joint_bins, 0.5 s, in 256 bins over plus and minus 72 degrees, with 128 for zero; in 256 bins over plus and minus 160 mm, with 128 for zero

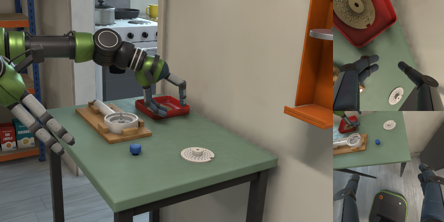R joints -9 -25 128 54 -76 68, 404 -55 991, 57 29 -77, 31 -94 -13, 126, tips 0 -75 146, 12 74 147, -12 74 147. L joints 5 13 76 45 -26 120, 713 233 911, 52 0 -85, 79 -37 49, 42, tips 0 30 145, 12 -29 147, -12 -29 146. Torso joints 728. Base. Camera 440 -747 1256, 24 91 -33, 97 -24 3

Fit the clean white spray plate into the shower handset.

128 128 128 128 128 128 255 128 128 128 128 128 128 128 128 128 107 143 117 86 111 167 84 128 128 128 128 128 128 128 128 128 128 128 128 128
